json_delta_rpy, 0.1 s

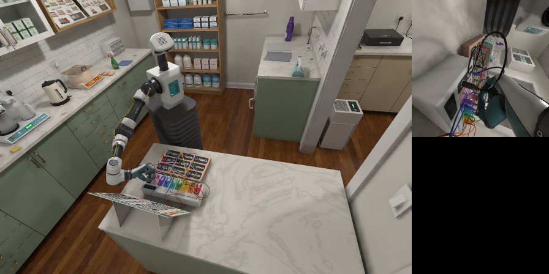R 463 -488 983, 77 44 -47, -50 87 0, 0, tips 16 41 107, 20 56 109, 6 45 63, -10 43 56, -22 42 51. Base. Camera 1207 -684 1898, -57 46 -68, 69 72 -9

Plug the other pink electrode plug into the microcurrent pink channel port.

{"arm": {"position": {"x": -0.3, "y": -0.2, "z": 0.0}}}
